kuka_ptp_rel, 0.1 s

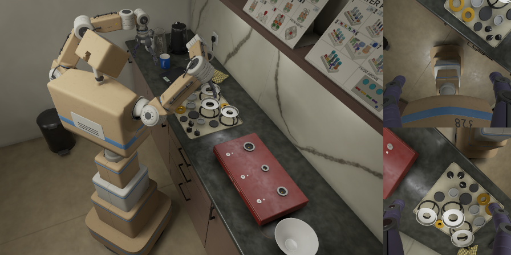R joints -33 147 46 93 -83 44 44, 383 -353 347, 0 0 -100, 0 100 0, 126, tips 0 -74 146, 0 74 147. L joints 159 -19 -139 64 -12 88 -58, 346 -14 455, 0 0 -100, 0 -100 0, 126, tips 0 75 146, 0 -74 147. Torso joints 579. Base. Camera -743 -865 1333, 62 32 -72, 48 -88 3

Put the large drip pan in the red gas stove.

R: PTP_REL {A1 0.02, A2 0.02, A3 0.04, A4 0.05, A5 -0.01, A6 0.01, A7 0.07}
L: PTP_REL {A1 0.05, A2 0.07, A3 0.02, A4 0.12, A5 0.00, A6 -0.05, A7 -0.01}
SET_base({forward -1.6, left -10.4, turn_left 2.79})
